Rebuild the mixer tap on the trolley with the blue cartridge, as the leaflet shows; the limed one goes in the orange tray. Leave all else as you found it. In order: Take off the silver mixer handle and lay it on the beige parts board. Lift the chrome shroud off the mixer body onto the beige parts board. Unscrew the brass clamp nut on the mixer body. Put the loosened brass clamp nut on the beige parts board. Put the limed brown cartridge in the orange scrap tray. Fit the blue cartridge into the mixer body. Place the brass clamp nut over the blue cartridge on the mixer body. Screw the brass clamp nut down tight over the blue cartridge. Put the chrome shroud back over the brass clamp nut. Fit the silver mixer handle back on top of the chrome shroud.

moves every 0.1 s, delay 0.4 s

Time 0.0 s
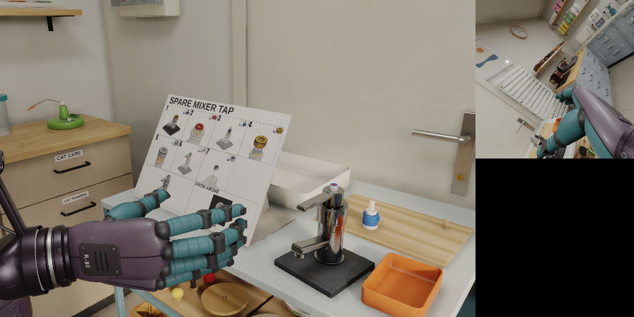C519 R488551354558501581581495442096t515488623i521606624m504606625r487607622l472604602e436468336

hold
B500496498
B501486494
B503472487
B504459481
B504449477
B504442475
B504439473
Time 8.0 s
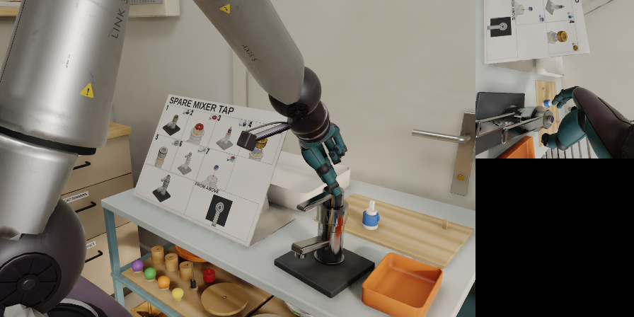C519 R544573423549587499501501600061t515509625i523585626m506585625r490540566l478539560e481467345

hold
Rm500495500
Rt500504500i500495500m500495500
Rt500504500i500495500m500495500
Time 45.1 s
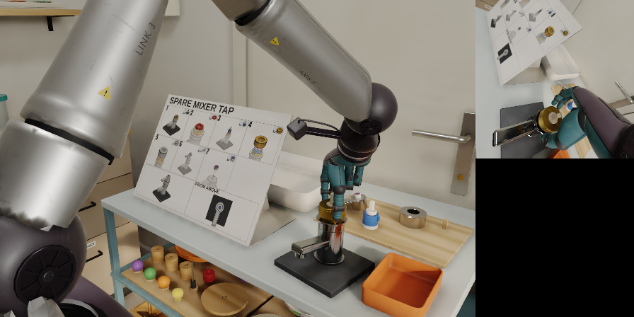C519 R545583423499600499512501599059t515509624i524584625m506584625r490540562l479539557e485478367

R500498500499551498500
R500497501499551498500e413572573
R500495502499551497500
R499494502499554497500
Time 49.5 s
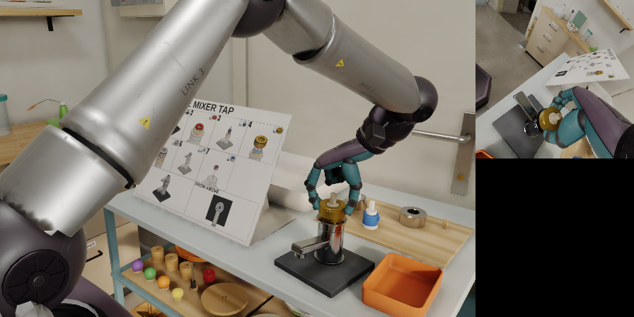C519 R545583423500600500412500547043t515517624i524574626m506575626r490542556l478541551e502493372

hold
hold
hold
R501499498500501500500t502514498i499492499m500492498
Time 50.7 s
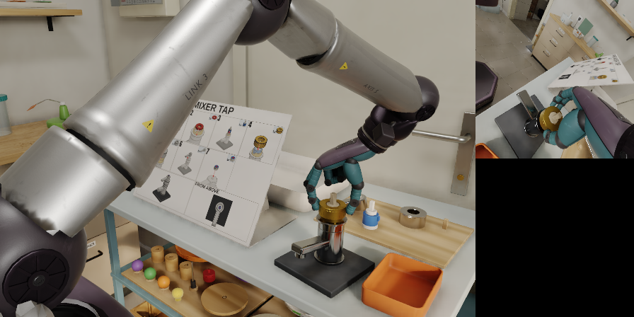C519 R545583423500600500413500550048t514515624i525578626m506579626r490543556l478542551e503495373

R499499498500572499500i500499500m500499500r500498504
R499499498500569499500l501500504
R499499498500565499500r500499503l500500502
R499499498499560499500r500500502e446496521
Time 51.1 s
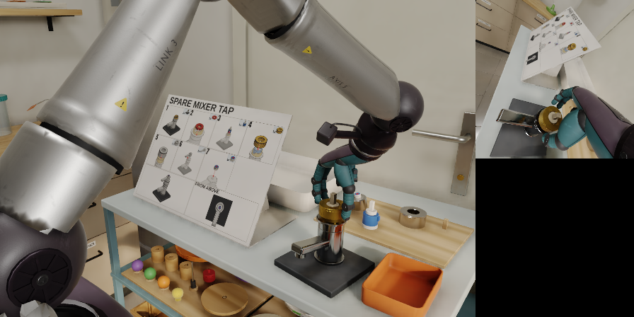C519 R545583423499600500472500596060t514509624i524585625m506585625r490541561l478540555e493483368

R499499499500556499500
R499499500500552499500r500501501
R500498501500551498500e416550568
R500497501499551498500
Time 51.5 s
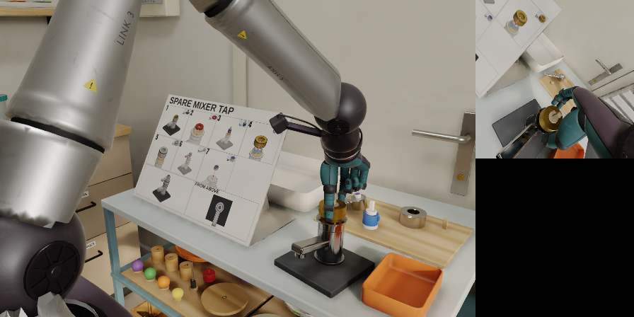C519 R545583423499600499547501588060t515509624i524584626m506584625r490539565l479539559e478475366

R500495502499552497500
R499494502499555497500
R499495502499558498500
R499497501499563498500e486592538
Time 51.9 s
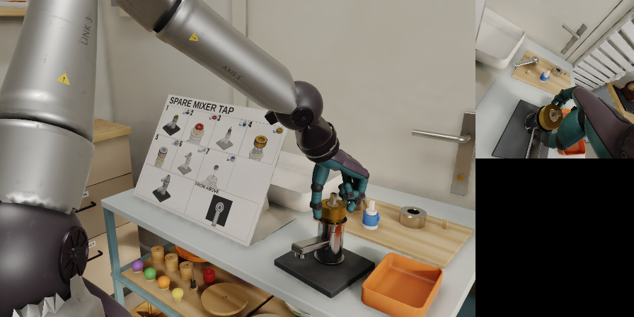C519 R545585422497600500589503545059t515509624i524584626m506584625r490540566l479539559e457481381

R499498500499568499500
R499500499498571499500e535561523
R499500498498572500500
R499500497498567500500
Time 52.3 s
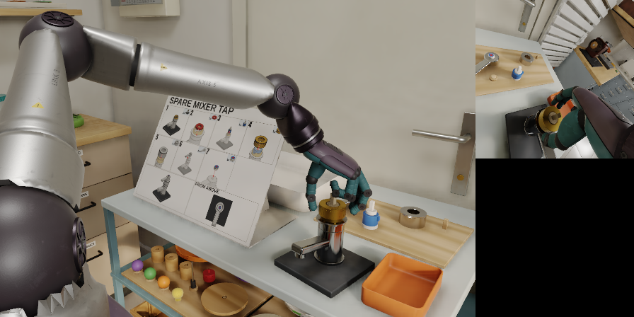C519 R545583423499600501599502484059t515509624i524584626m506584625r490540566l479539559e435509401

R499499497498558500500t500501500i500499500m500499500e560516505
R499499497498542501500t500512500i500489500m500488500
R499500498499525501500
Rt500511500i500488500m500489500
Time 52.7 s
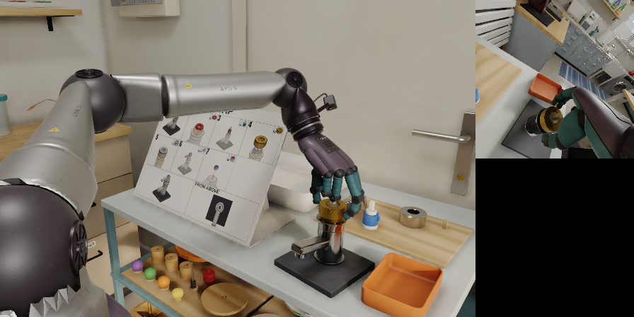C519 R545583424500600502558501418059t515509624i524584626m506584625r490540566l479539559e442531410

R498500498500503501500t500499500i500499500m500499500
R499500499500489501500t501506499i499497499m499496498r500500499l500500499
R499500499500470501500t501514498i499494499m499493498r500500497l501500497
R499500499500452500500t501519496i499492498m500491497e450494499
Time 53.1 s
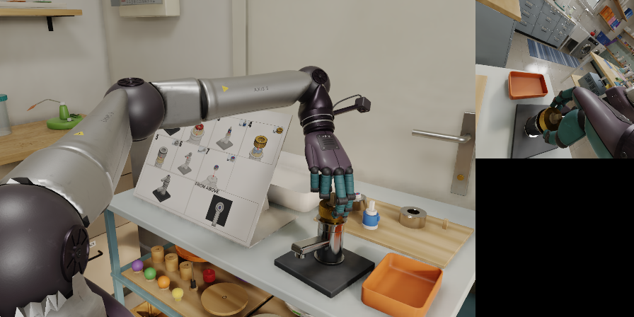C519 R545583423501600500516500401045t515515625i524575626m507576626r490540566l479539559e458534411

R499499499500438500500t500518497m500492498r500500497l501501497
R499499499500431500500t500518497i499490498m500490498r500500497l501500497e440477489
R499499499500428499500l500500498
R499499498500430499500r500500497l500500498
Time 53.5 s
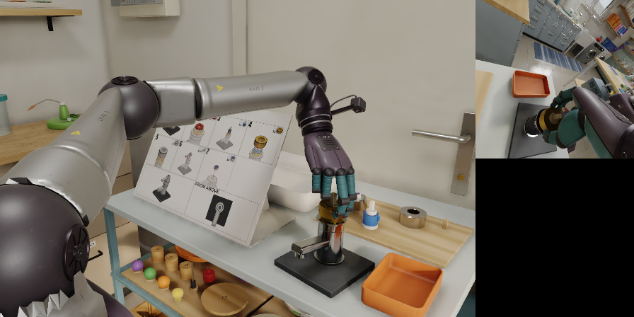C519 R545583423499600501532501405044t516516624i524575626m506575625r490540564l479539558e455534411

R499499498500434498500
R499499498500439499500t499518497r499501497l500501498e514414462
R499500498500443499500
R499500497500446499500
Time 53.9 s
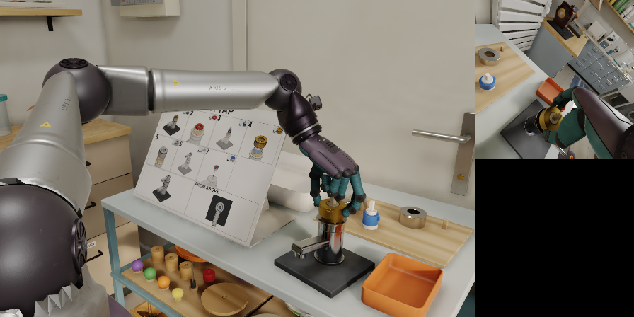C519 R545583423498600501589502454043t516516624i524575625m506575625r491540561l479539554e437526408

R499500497501448499500r500501499l500501499e575418431
R499500497501449499500
R499499498501449499500
R499498498501446499500t498518497r500501499l500501499
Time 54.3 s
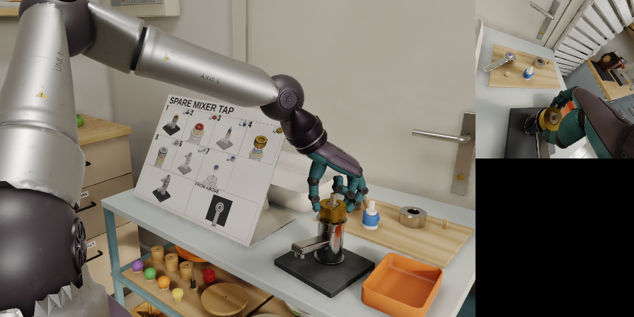C519 R545583423498600499598502522043t516516624i524574625m506575625r490541558l479540552e439500397

R500498498501440500500e562493463
R500498498502433500500
R501498498502429500500
R501498497502429501500e551525503
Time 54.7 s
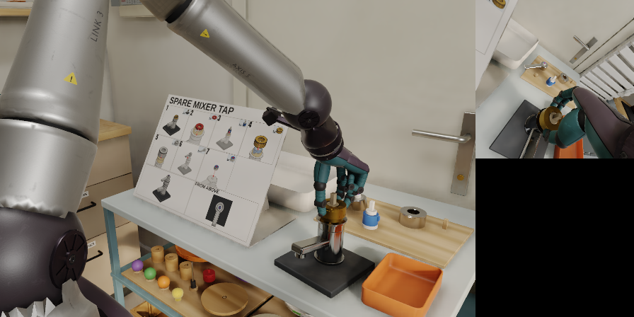C519 R545583423499600499570501572043t516517624i524575625m506575625r490542557l478541552e463477375

R501499497502433501500
R501498497501444501500
R501495497501464501500
R501493497
